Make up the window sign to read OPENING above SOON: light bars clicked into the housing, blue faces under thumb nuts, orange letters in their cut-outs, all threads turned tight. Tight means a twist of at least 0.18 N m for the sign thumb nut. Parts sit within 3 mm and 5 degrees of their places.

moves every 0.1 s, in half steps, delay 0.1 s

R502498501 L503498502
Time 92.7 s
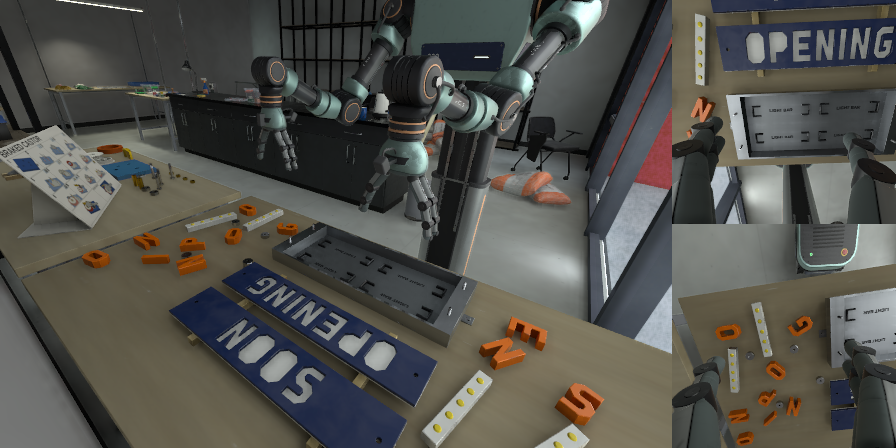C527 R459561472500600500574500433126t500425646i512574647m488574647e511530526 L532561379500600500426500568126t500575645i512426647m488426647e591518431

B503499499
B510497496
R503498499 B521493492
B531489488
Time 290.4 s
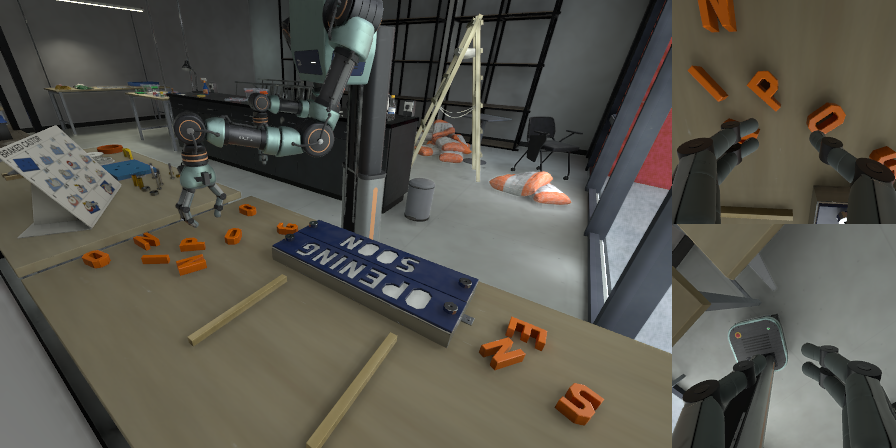C527 R427591577500600500475500597038t500472645i512527646m488527646e496539617 L414592437499600498556502583056t500537645i512464647m488465646e488543470

L445524504499408502500
L456530504500416500500
L472528503499436502500
L487520501499460502500
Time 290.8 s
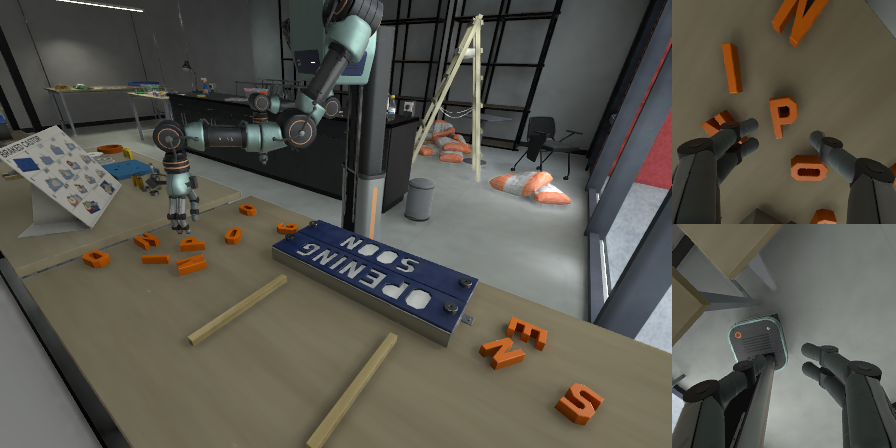C527 R427591577500600500475500597038t500472645i512527646m488527646e496539617 L402599438501600497490503599056t500537645i512464647m488465646e475537469

L497508501501482503500
L502500501501494503500
hold
hold
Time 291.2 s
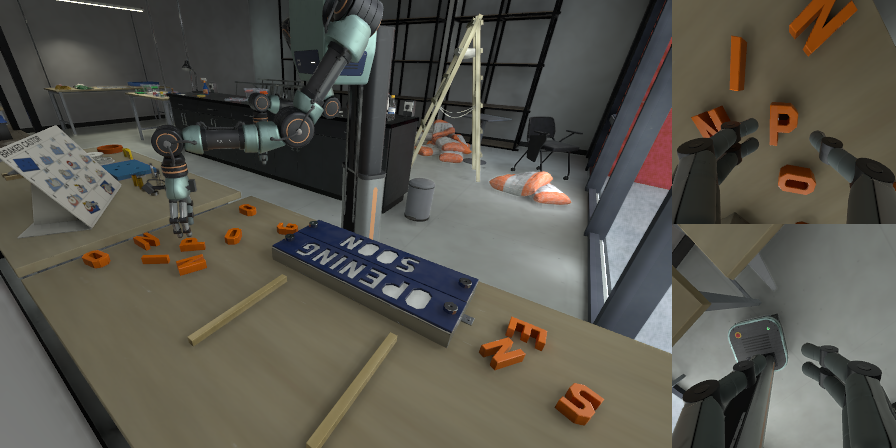C527 R427591577500600500475500597038t500472645i512527646m488527646e496539618 L401600438500600498481503598056t500537645i512464647m488465646e475537469

L499506497
L498514496
L498524496
L499532497500502500500
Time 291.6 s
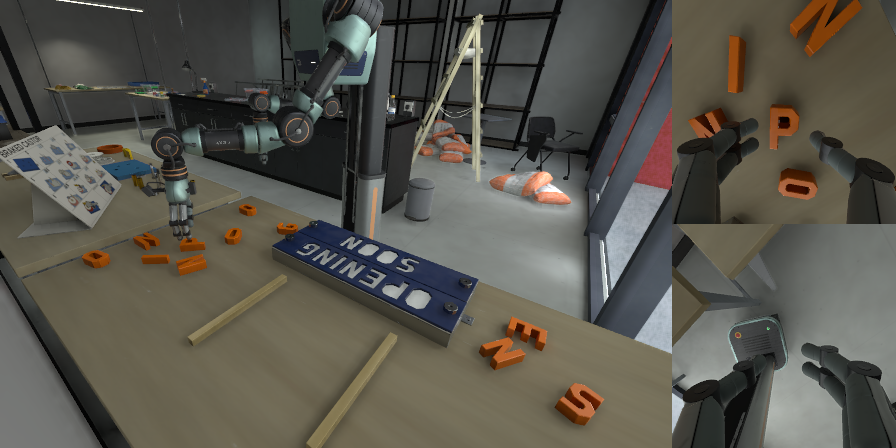C527 R427591577500600500475500597038t500472645i512527646m488527646e496539618 L400603438500600497481503598056t500537645i512464647m488465646e474536468

L501532498
L501530498500500500500
L502522501
L502514501
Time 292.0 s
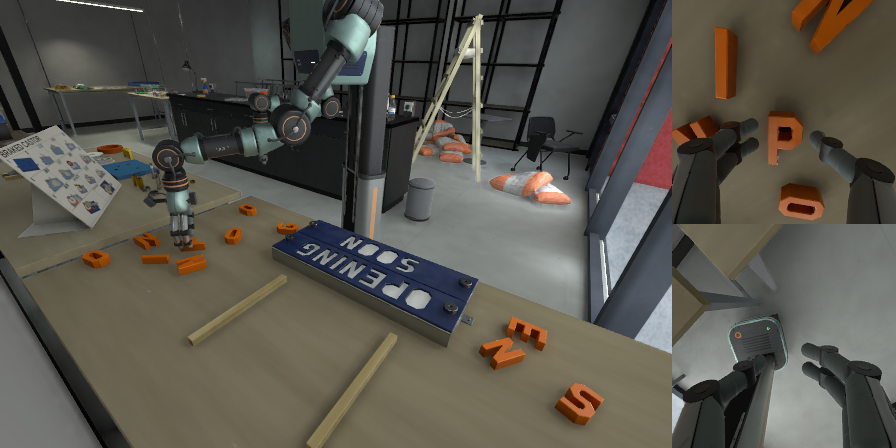C527 R427591577500600500475500597038t500472645i512527646m488527646e496539618 L400610437501600498482502598056t500537645i512464647m488465646e473535467

L502506501
hold
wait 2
Lt500495500i500505499m500505500
hold
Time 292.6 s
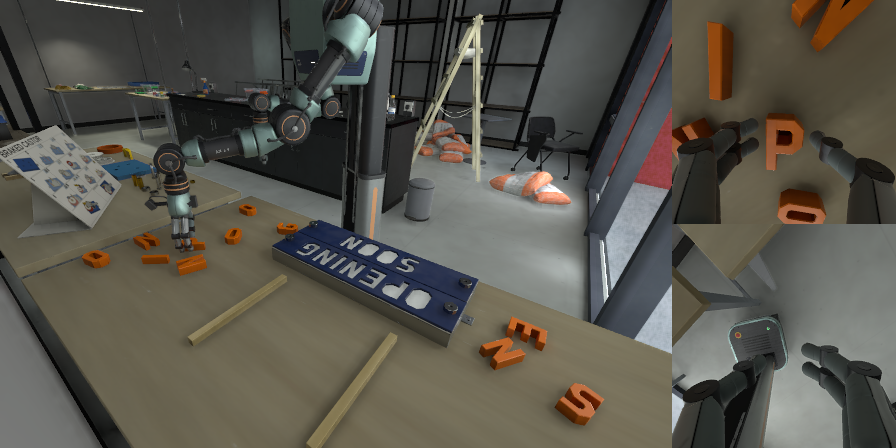C527 R427591577500600500475500597038t500472645i512527646m488527646e496539618 L400611437501600498482502598056t500537645i512464647m488465646e472534467

L504498501t500495500i500505500
Lt500495500i500505500m500505500
Lt500495500i500505500m500505500
Lt500495500i500505500
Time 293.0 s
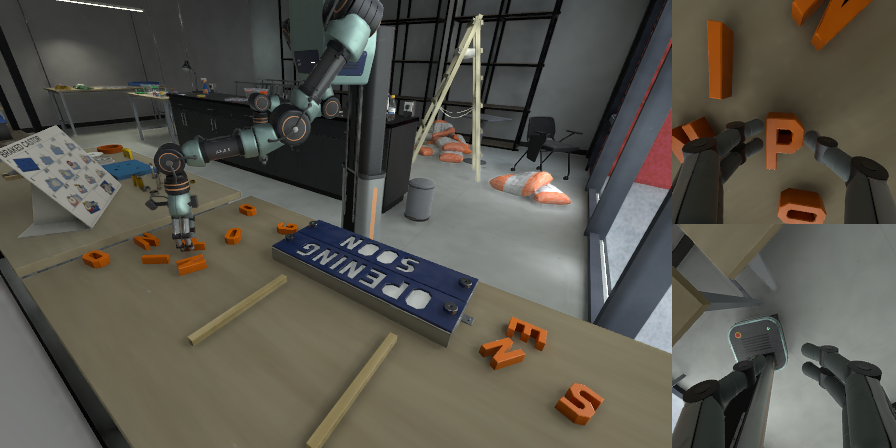C527 R427591577500600500475500597038t500472645i512527646m488527646e496539617 L400611437501600498482502598043t500530645i512470646m488470646e473535467

Lt500495500i500505500m500504500
Lt500501500i500500501m500505500
Lt500496499i500502499m500502499
Lt500488497i500508498m500507498
Lt500480494i500514496m500512497
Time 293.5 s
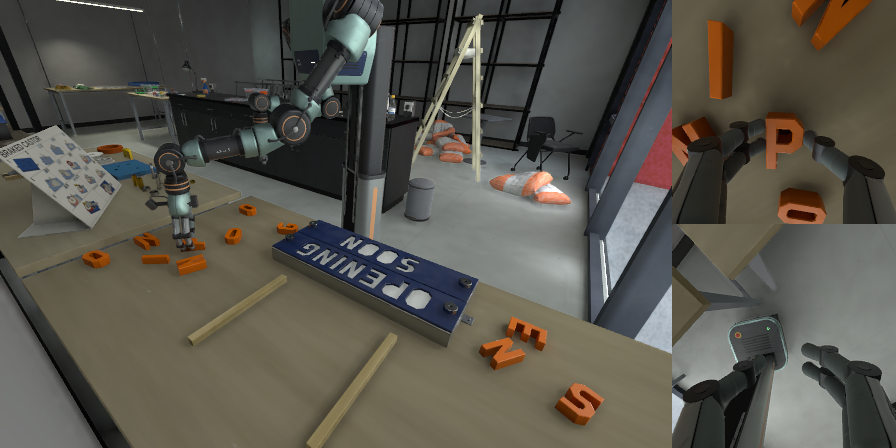C527 R427591577500600500475500597038t500472645i512527646m488527646e496539618 L400611437501600498482502598038t500528645i512473647m488474646e473535467

L503494499t500480493i500515496m500514496
L503476499t500480493i500516496m500516496
L502452501
L502428501
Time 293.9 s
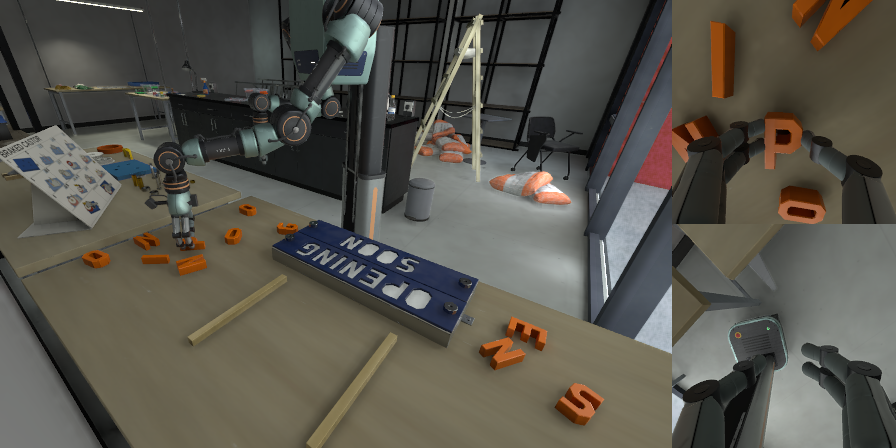C527 R427591577500600500475500597038t500472645i512527646m488527646e496539618 L401608437501600498482502598035t500526645i512474646m488474646e474536467

L502412501
L502428501
L502452501
L503478499
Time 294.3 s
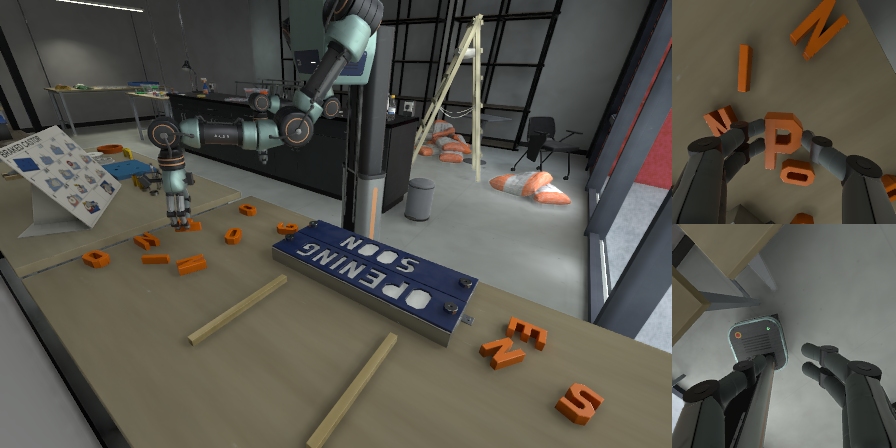C527 R427591577500600500475500597038t500472645i512527646m488527646e496539618 L400594437500600497482503598035t500526645i512474647m488474646e474536468

hold
hold
hold
L502496501 B500500501
B501504507
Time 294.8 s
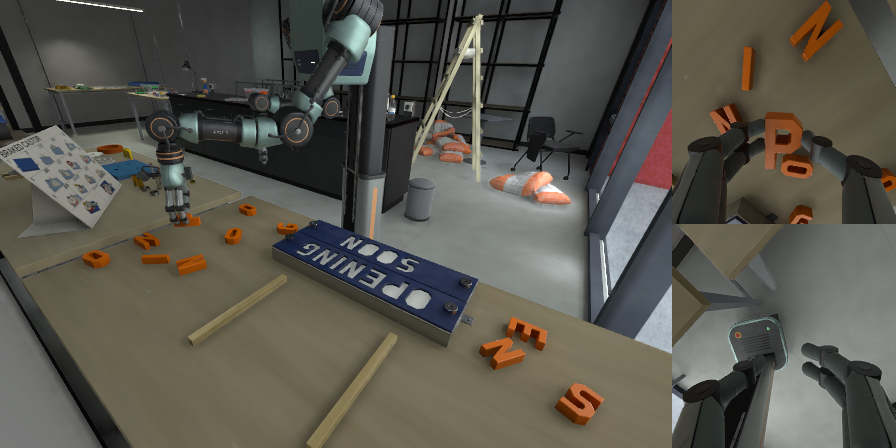C527 R427591577500600500475500597038t500472645i512527646m488527646e496539617 L401591437501600498482502598035t500526645i512474647m488474646e474536468

B503511518
L502500497 B505520532
B507528544
B509535555
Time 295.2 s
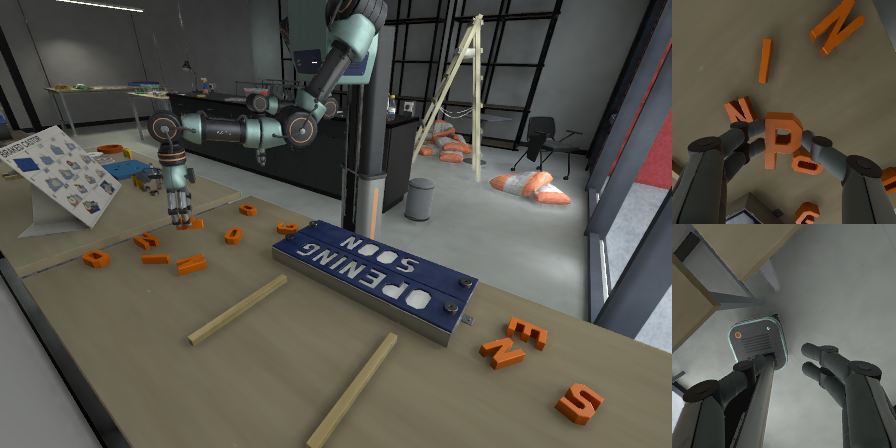C527 R426592569500600499470501595038t500472645i512527646m488527646e493539612 L406591429501600497477503597035t500526645i512474647m488474646e478536462

B510540563
B510543570
B510545574
B510546575
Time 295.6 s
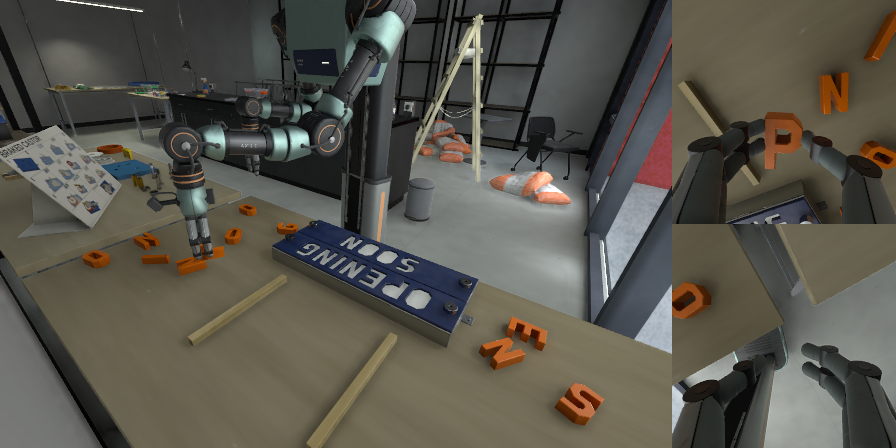C527 R427592530500600500451500587038t500472645i512527646m488527646e481539585 L438592389501600498457502590035t500526645i512474647m488474646e504536436

B510546574
B509543570
B509540565
B508534556
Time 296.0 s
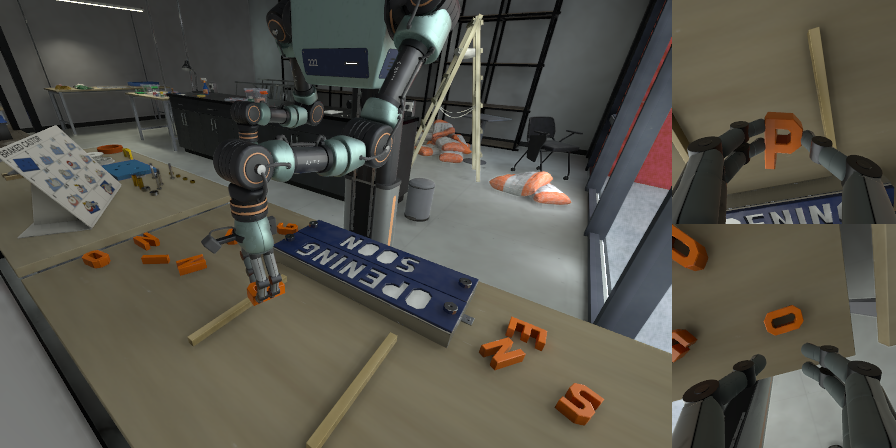C527 R436591493500600500433500574038t500472645i512527646m488527646e478539559 L478592358502600498438502578035t500526645i512474647m488474646e531536418

B507529547
B505521535
B504514523
hold
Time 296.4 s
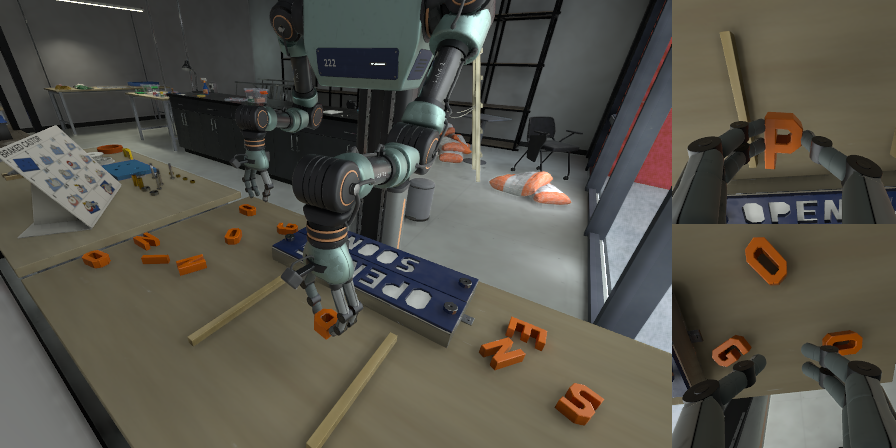C527 R446591473500600500424500565038t500472645i512527646m488527646e478539546 L504592344501600499428502570035t500526645i512474647m488474646e547536412

hold
hold
L498496503498500499500
hold
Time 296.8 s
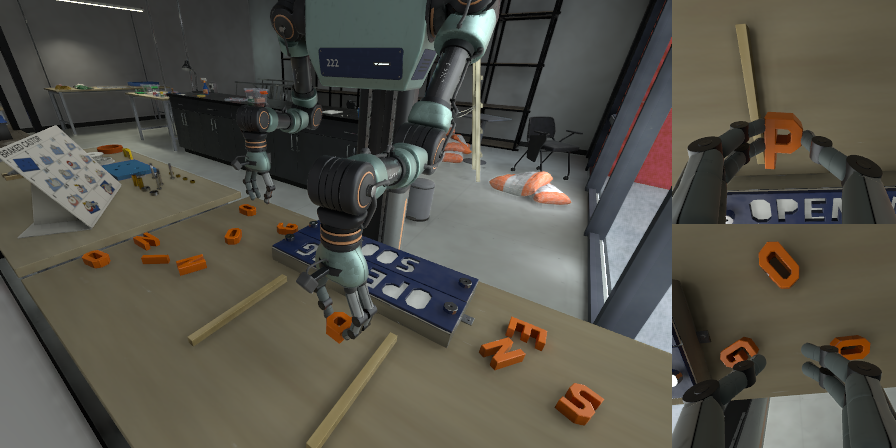C527 R445592473500600500423500564038t500472645i512527646m488527646e477539545 L505591344502600498428503569035t500526645i512474647m488474646e547536412

hold
L521498519500498500500
L536498543500496500500
L555500573500494500500
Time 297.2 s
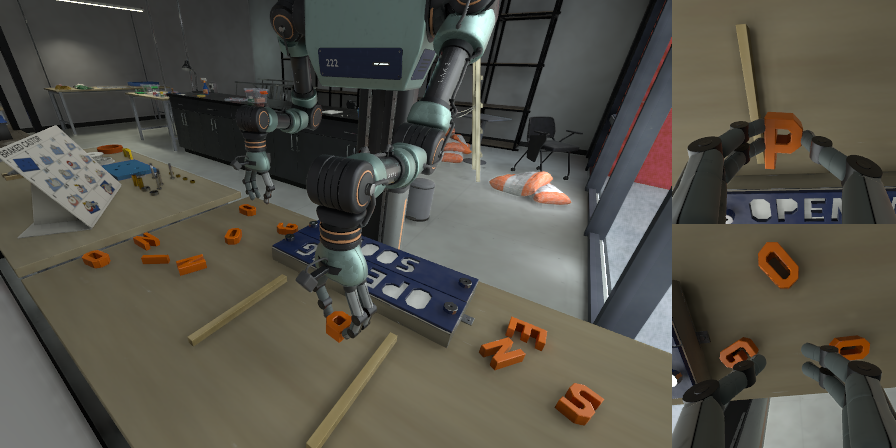C527 R446591472500600500423500564038t500472645i512527646m488527646e477539545 L508591346502600498427503569035t500526645i512474647m488474646e550539416

L568498589500494500500
L577498597500492500500
L576498594502492501500
L576500592502492501500
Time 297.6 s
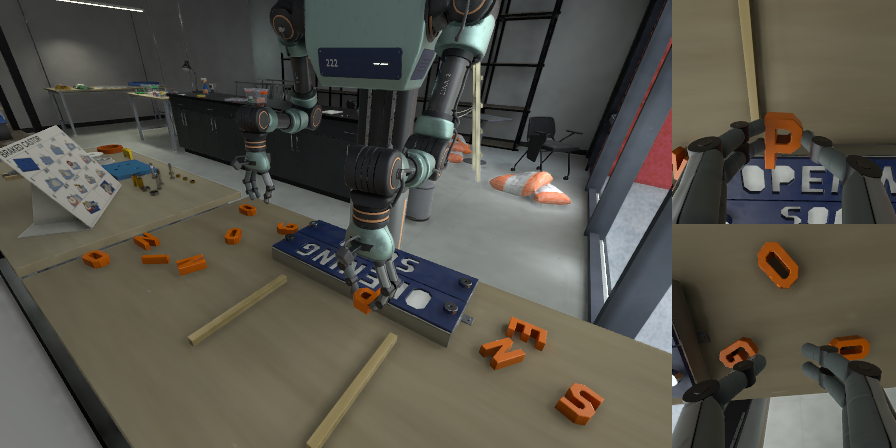C527 R446591473500600500423500564038t500472645i512527646m488527646e478539545 L520591362502600498424503565035t500526645i512474647m488474646e559546431

L568502582501492498500
L546510557
L523514530
L508510510
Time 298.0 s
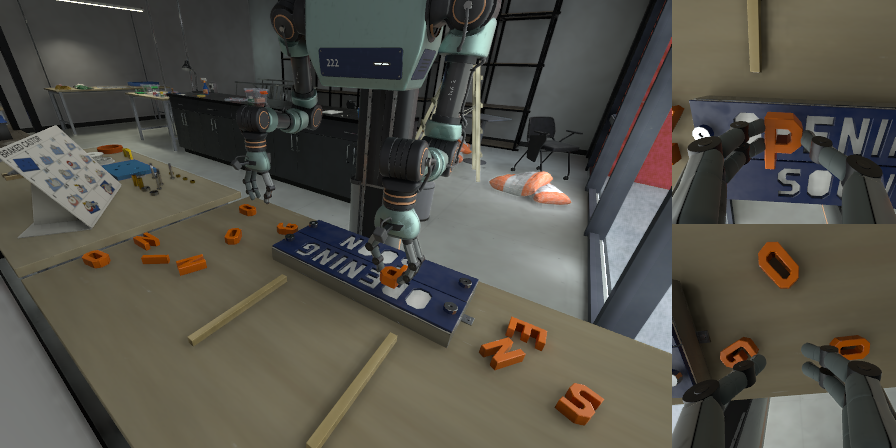C527 R446591472500600500423500564038t500472645i512527646m488527646e477539545 L534592379502600498421503561035t500526645i512474647m488474646e571549448

hold
hold
L502498501
hold
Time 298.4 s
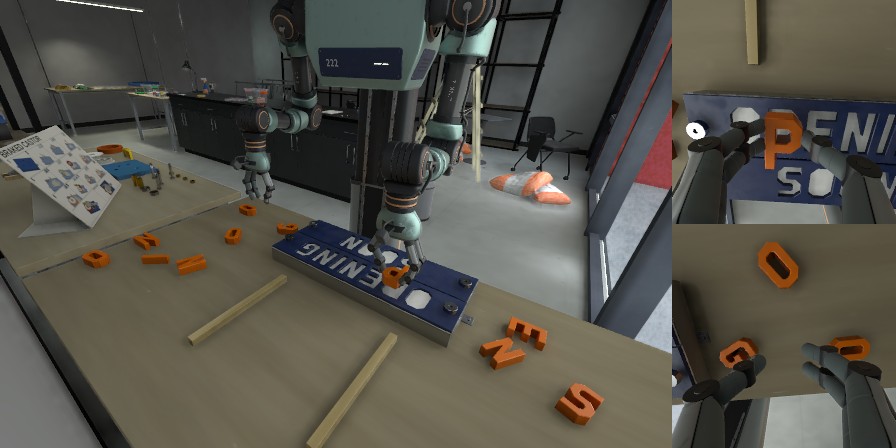C527 R446591472500600500423500564038t500472645i512527646m488527646e477539545 L535594380502600499421503561035t500526645i512474647m488474646e572549449

hold
hold
L501498503
hold
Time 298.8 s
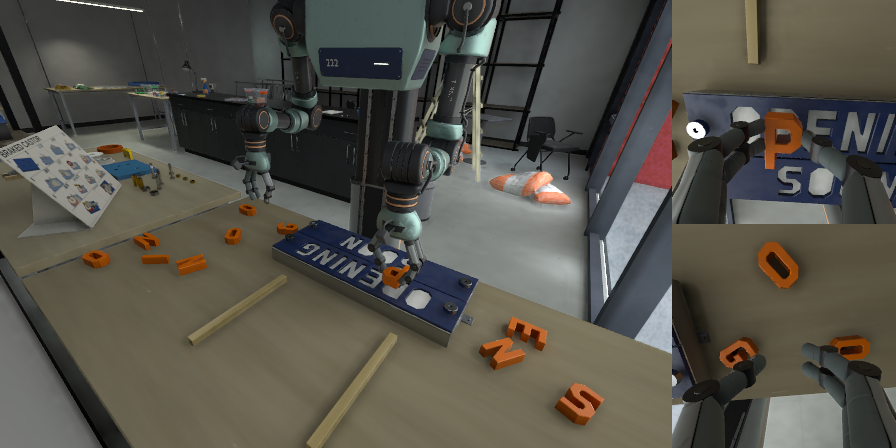C527 R446591472500600500423500564038t500472645i512527646m488527646e477539545 L535594380502600499421503561035t500526645i512474647m488474646e572549449

hold
hold
L505510503497500501500t500474489i500521493m500522492
L508522506t500473489i500523493m500523492
L507526504498500499500t500472488i500523492
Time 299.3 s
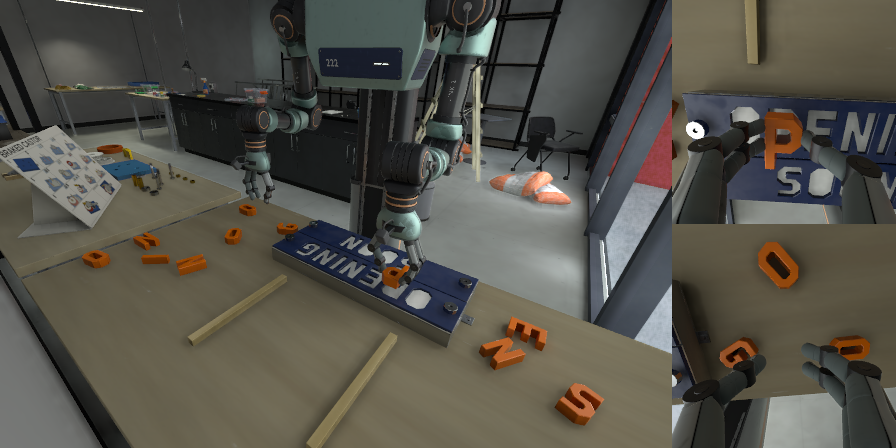C527 R446591472500600500423500564038t500472645i512527646m488527646e477539545 L535595380502600498421503561035t500526645i512474647m488474646e572549450

L503522502m500523492
L502520501
L502518501
L501518503
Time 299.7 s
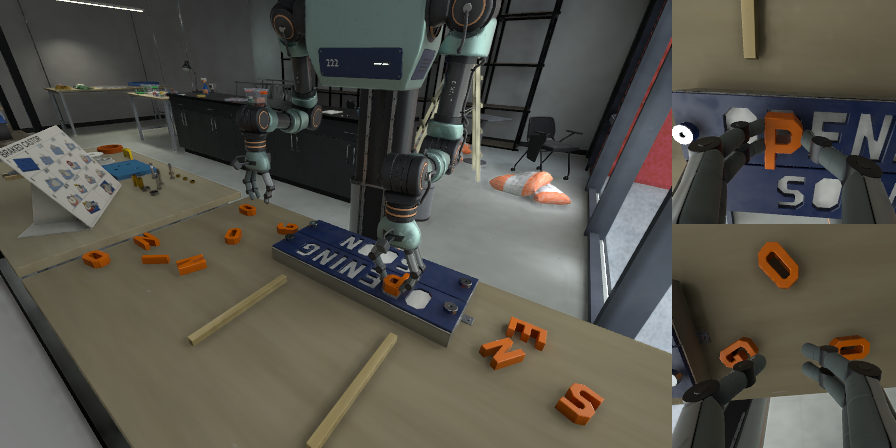C527 R446591472500600500423500564038t500472645i512527646m488527646e477539545 L536600381503600497421504561034t500525645i512474646m488474646e573549451

L502516504
L502512504
hold
hold
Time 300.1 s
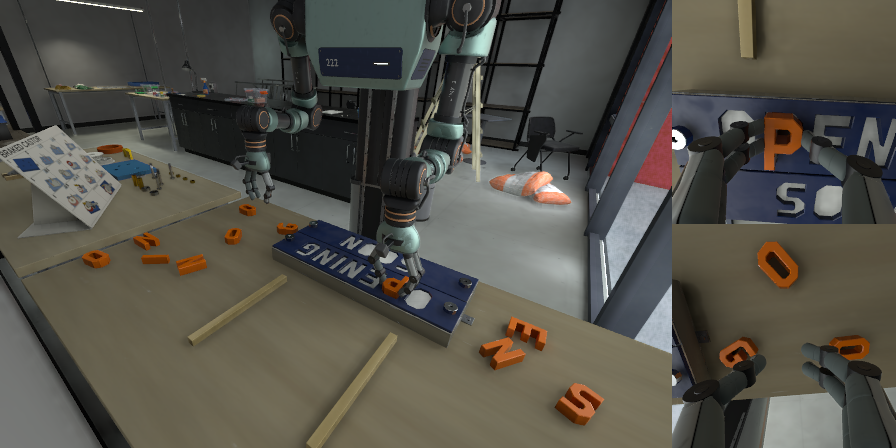C527 R446591473500600500423500564038t500472645i512527646m488527646e477539545 L536602381502600497421504561034t500525645i512474646m488474646e574549451

hold
L502514504t500469486i500526491m500527490
L504518505i500527491
L504520505t500468485i500527490m500526491
hold
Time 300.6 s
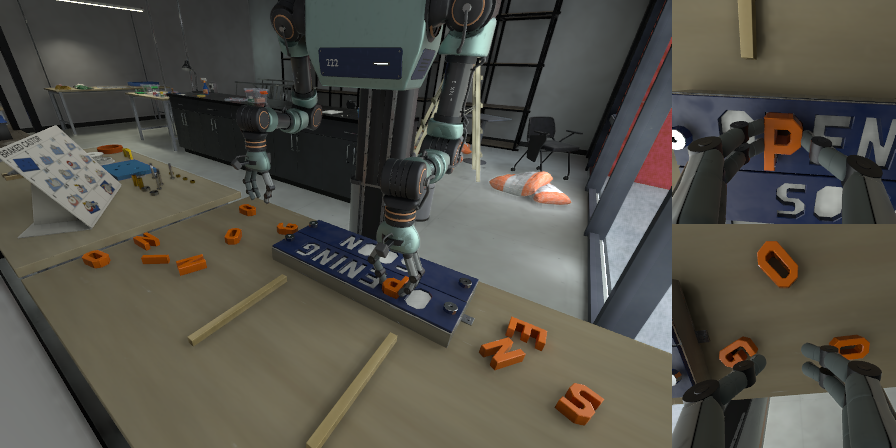C527 R446591473500600500423500564038t500472645i512527646m488527646e477539545 L536602381502600496421504561034t500525644i512474646m488474646e574549452

hold
L503510502t500483494i500514496m500514496
L502504501t500501500i500501500m500501500
L502502501t500502500i500499500m500499500
L502502501500500500500t500502500i500498500m500498500
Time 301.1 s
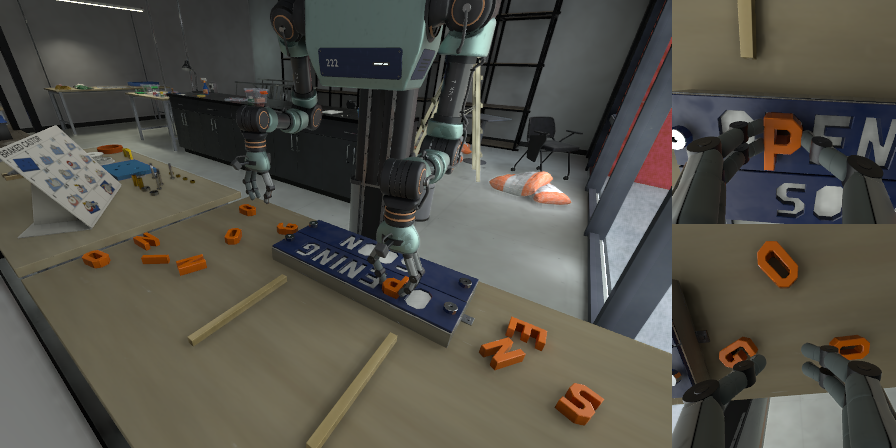C527 R446592473500600500423500564038t500472645i512527646m488527646e478539545 L536602381503600497421504561036t500525644i512473646m488473646e573549451

L501498503t500503500i500497500m500497500
L501490503t500505500i500495500m500495500
L503470502t500506501
L516450501498500499500t500504501
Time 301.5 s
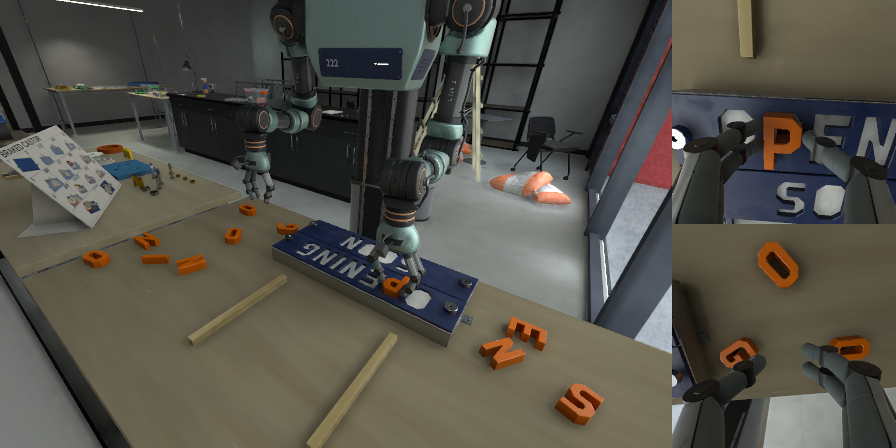C527 R446591472500600500423500564038t500472645i512527646m488527646e477539545 L536601381503600497421504561045t500531645i512469647m488469646e573549452

L554452505499502497500i500499500
L592464506501506498500
L608480507500506500500
L610494509500506500500
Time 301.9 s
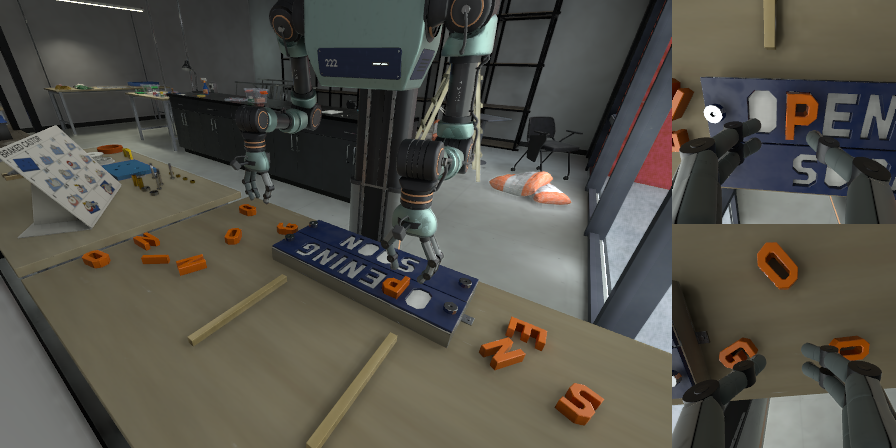C527 R445592472500600500423500564038t500472645i512527646m488527646e477539545 L546592382504600496422506563049t500533645i512467647m488467646e587548450

L607504509500506500500
L603512509500506500500
L582516507500504500500
L553518504500504500500
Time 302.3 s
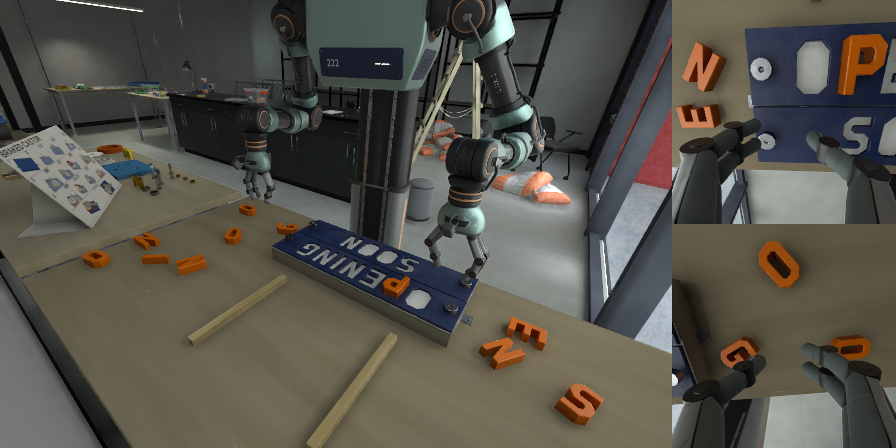C527 R446591472500600500423500564038t500472645i512527646m488527646e477539545 L570593383504600496425506566049t500533645i512467647m488467646e623533442

L527514503
hold
L500500500
hold
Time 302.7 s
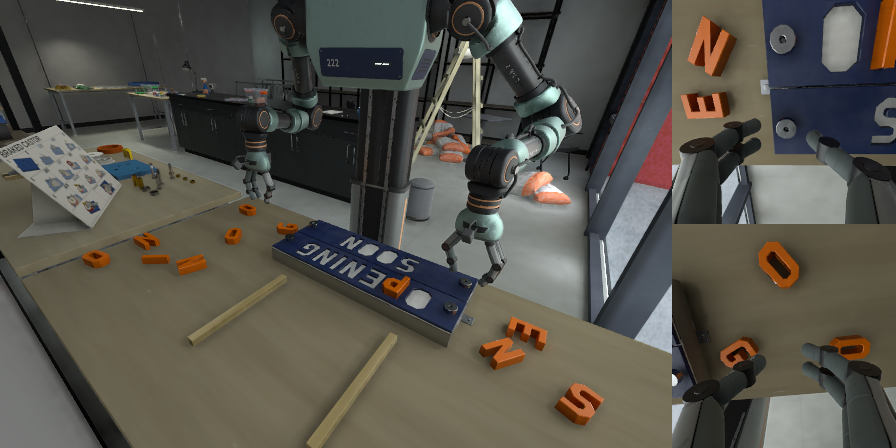C527 R446591472500600500423500564038t500472645i512527646m488527646e477539545 L577596384504600496427506568049t500533645i512467647m488467646e633524439

hold
hold
hold
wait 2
L499508502t500495500i500505500m500504500
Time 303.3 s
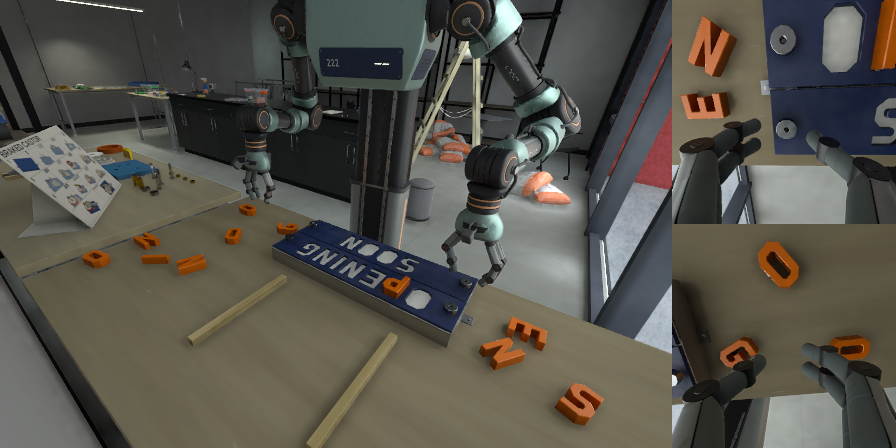C527 R446591472500600500423500564038t500472645i512527646m488527646e477539545 L577596384504600496427506568049t500533645i512467647m488467646e632525439

L498516503
L498518503t500495500i500505500m500504500
L499518502501500498500t500497500i500504500m500504500
L500514500t500497499m500502500
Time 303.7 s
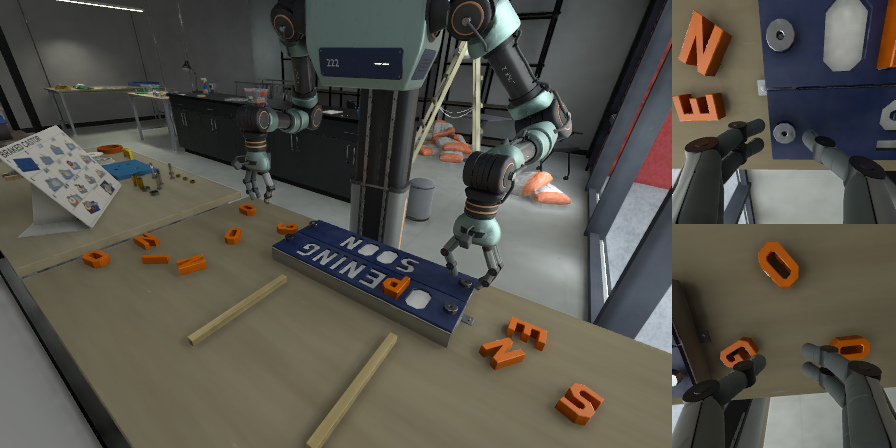C527 R446591472500600500423500564038t500472645i512527646m488527646e477539545 L577600384504600496427506568039t500528645i512473647m488471646e629528442

L500510500t500491498i500507499m500506499
Lt500498500i500501500m500501500
Lt500494499i500505499m500505499
Lt500504501i500498500m500499501
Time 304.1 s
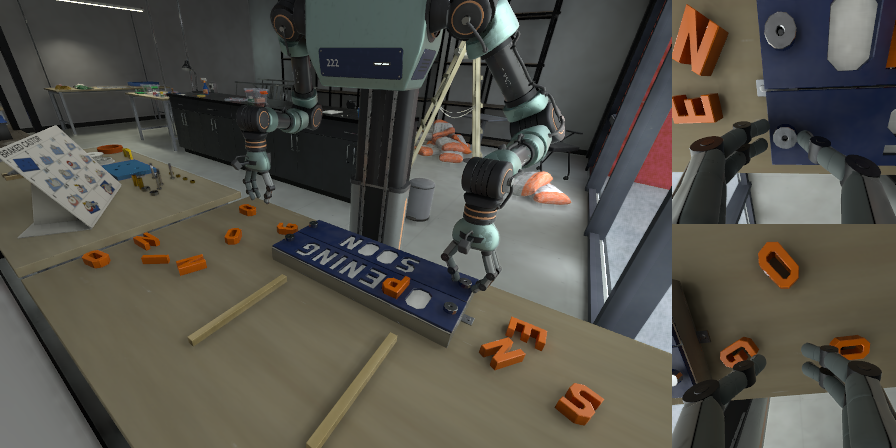C527 R446591472500600500423500564038t500472645i512527646m488527646e477539545 L577601384505600496427506568031t500523645i512476646m488475646e628529443

Lm500499501
Lt500502501i500503501m500502501
L499500502t500501500m500504500
L499502502500504500500m500505500
Li500505500m500505500
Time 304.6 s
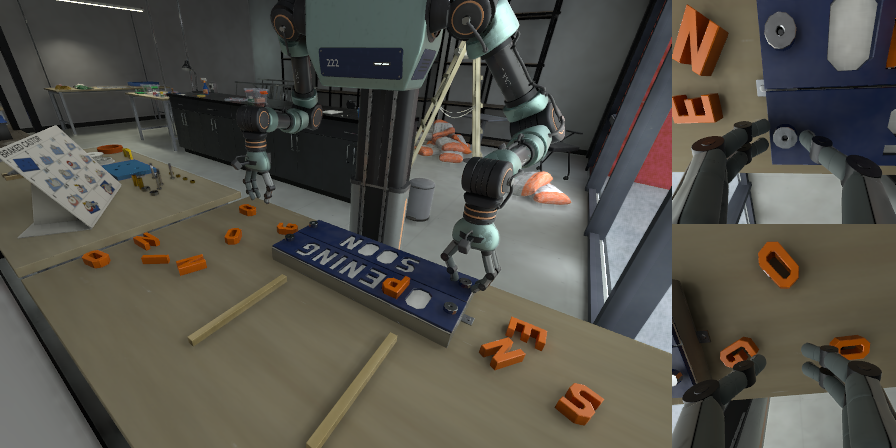C527 R446591472500600500423500564038t500472645i512527646m488527646e477539545 L577601384505600496427506568032t500526645i512478647m488477647e628529443

Li500506500m500505500
Li500506500m500505500
L500500500500502500500i500506500m500505500
Li500506500m500505500
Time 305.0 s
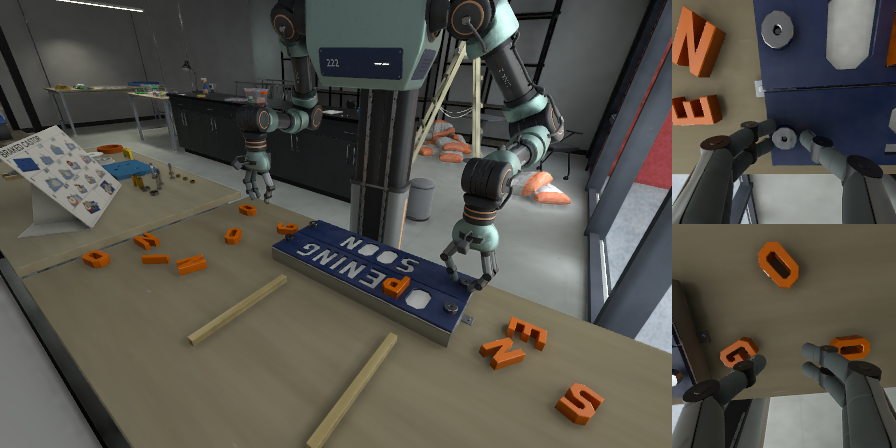C527 R446591472500600500423500564038t500472645i512527646m488527646e477539545 L577602384505600496428506569026t500526645i512484647m488482647e628530443

L499500502500502500500i500500499m500505500
L499500502500510500500t500493498i500506497m500505498
L499500502500520500500t500482494i500515493m500513494
L498500503499534502500t500472488i500523489m500522489
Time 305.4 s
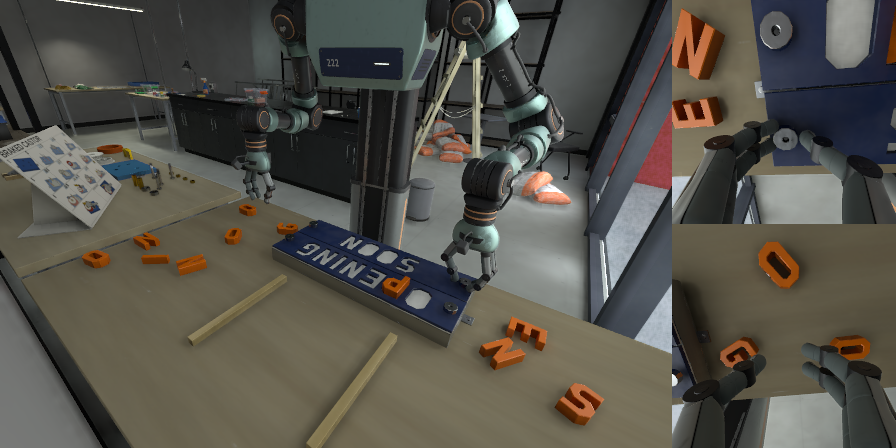C527 R446591472500600500423500564038t500472645i512527646m488527646e477539545 L577602384505600496432506573020t500523644i512487646m488486647e628530443

L498498503499544502500t500473487i500522489m500522489
L501498503500556500500
L499498502500562500500t500472486i500523488m500523488
L497498501500480500500t500473487i500525488m500521490
